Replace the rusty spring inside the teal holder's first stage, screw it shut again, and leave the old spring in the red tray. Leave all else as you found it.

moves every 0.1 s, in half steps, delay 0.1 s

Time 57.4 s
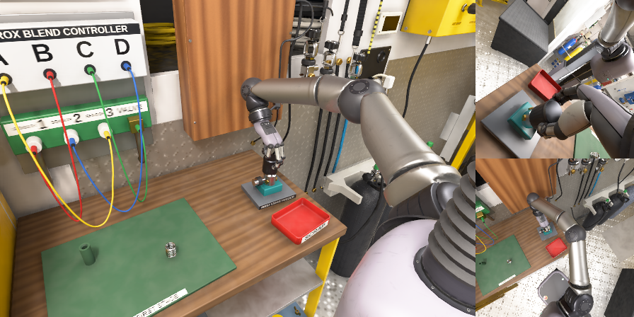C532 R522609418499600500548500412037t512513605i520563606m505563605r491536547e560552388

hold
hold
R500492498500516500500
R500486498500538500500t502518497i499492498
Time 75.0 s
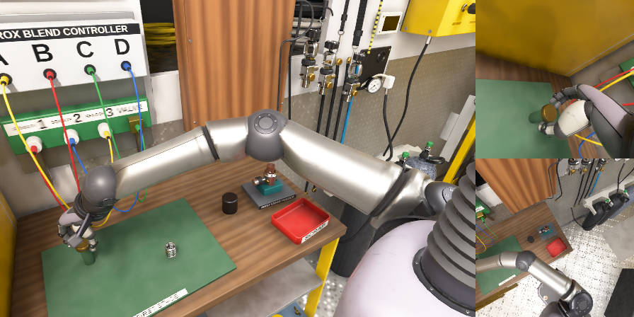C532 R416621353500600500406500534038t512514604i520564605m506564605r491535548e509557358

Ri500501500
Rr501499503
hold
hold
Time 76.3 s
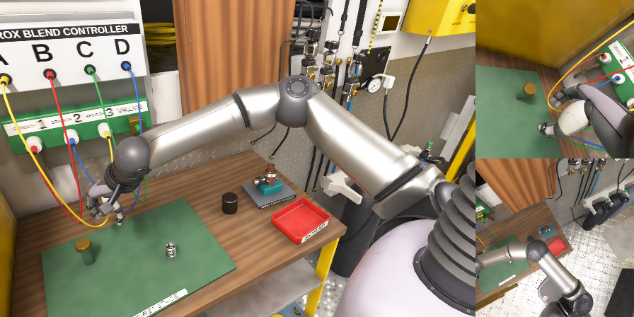C532 R429610361499600500408499540039t513514604i520566605m505566605r492534555e522546368

R613486566500516498500e600466547
R611486566500516498500e602474543
R611486568500516498500e606482539
R611486568500516498500
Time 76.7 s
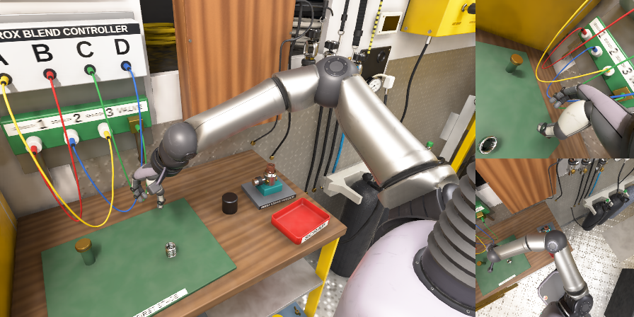C532 R451608374500600500413499549040t513513604i520566605m505565605r492534555e539539377

R611486566500516500500
R611486566500516500500
R611486566500516498500e617512520
R611486566500516498500
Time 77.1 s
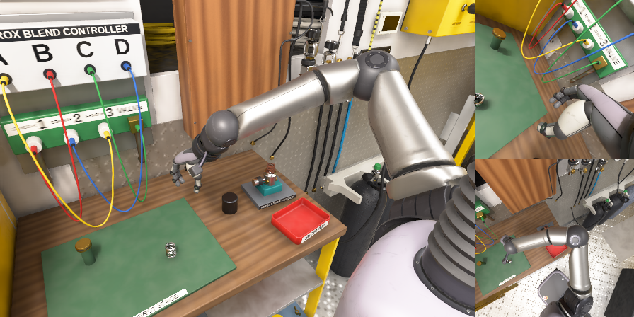C532 R470605386499600500418499557040t513513604i520566605m505565605r492534555e558537382

R611486566500514498500
R609486566500514498500
R609486564500516498500
R609486566500516498500
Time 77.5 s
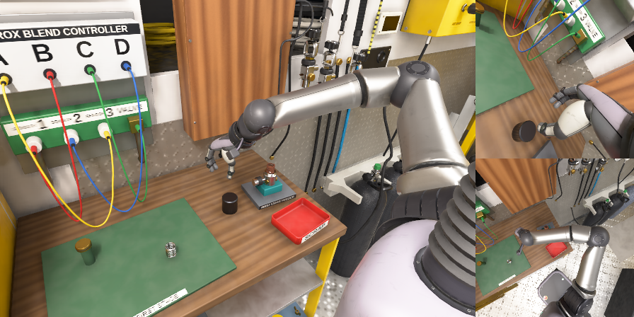C532 R490603398499600500423499564040t513513604i520566605m505565605r492534555e579542383

R609486566500516498500e607572487
R609488566500516498500e597588485
R607494564500516498500
R599504559500514498500
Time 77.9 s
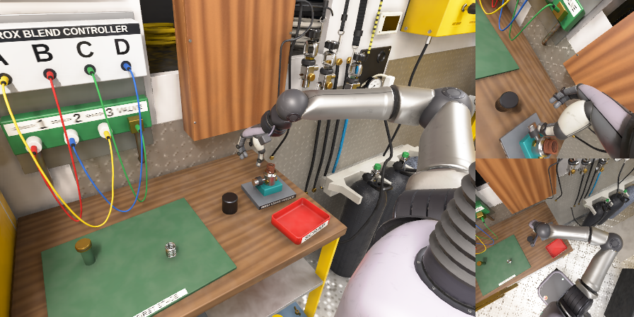C532 R509601410500600500430500571040t513513604i520566605m505565605r492534555e598553381

R576516544500510498500
R549526529500508498500
R523522515
R508512506
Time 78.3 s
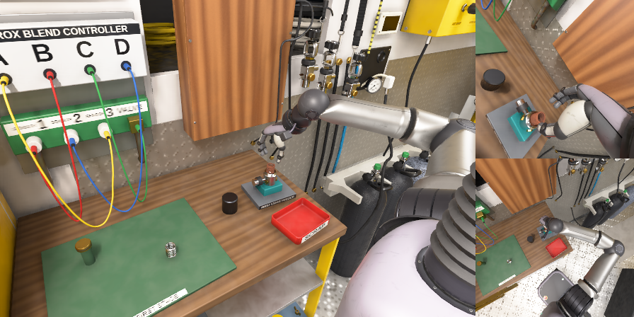C532 R521604417500600500434500575040t513513604i520566605m505565605r492534555e608568378

hold
hold
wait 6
R496500498
hold
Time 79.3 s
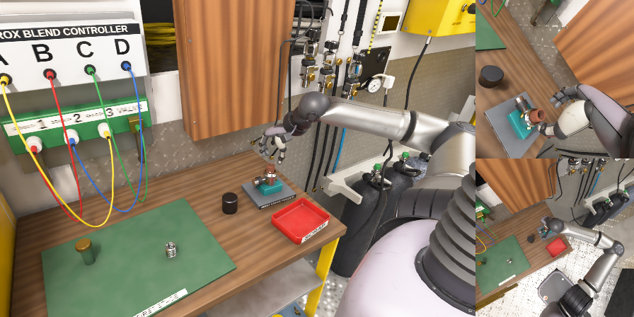C532 R522605418500600500435500576040t513513604i520566605m505565605r492534555e609569377

hold
hold
R500514500
R500528500t500504500i500496500m500496500
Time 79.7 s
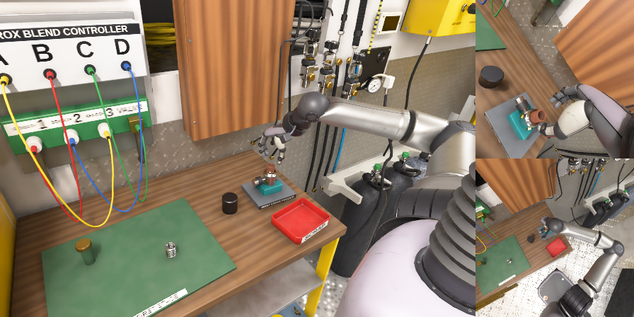C532 R522605418500600500435500576040t513513604i520566605m505565605r492534555e608569378

R500538498t500505500i500495500m500495500
R498538498i500495500
R498526498t500504500i500495500m500495500
Rt500504500i500495500m500496500
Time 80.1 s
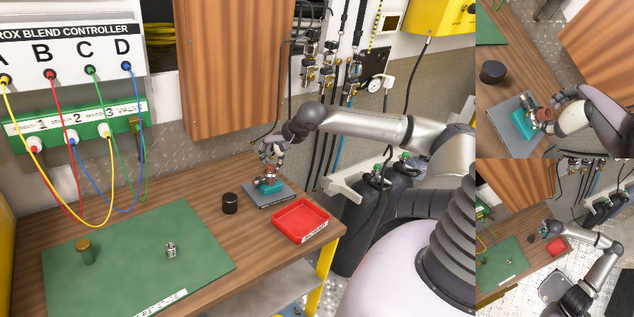C532 R522611418500600500435500576031t513517604i520561605m505561605r492534555e609570377

Rt500504500i500495500m500495500
Rt500504500i500494500m500495500
Rt500504500i500494500m500495500
Rt500504500i500494500m500495500
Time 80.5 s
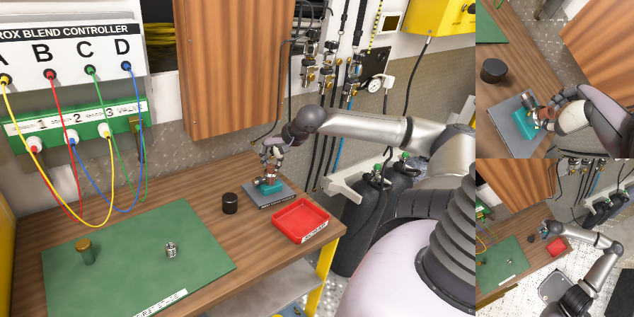C532 R522612418500600500435500576021t513521605i520555606m505555605r492534555e609571377

Rt500499500i500499500m500498500
Rt500504499i499497499m500499499
R500500498t501509497i499496498m500497498r500500497
hold
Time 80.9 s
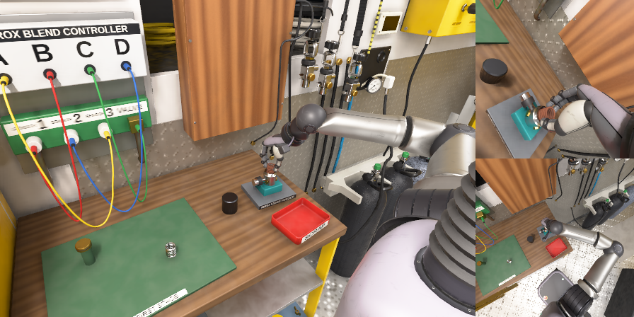C532 R522612418500600500435500576019t513522605i520553606m505553605r492534555e609571377

Rt501509498i499495499m500496499
Ri499494499r500500498
Rr500500498
Ri499494498r500500498
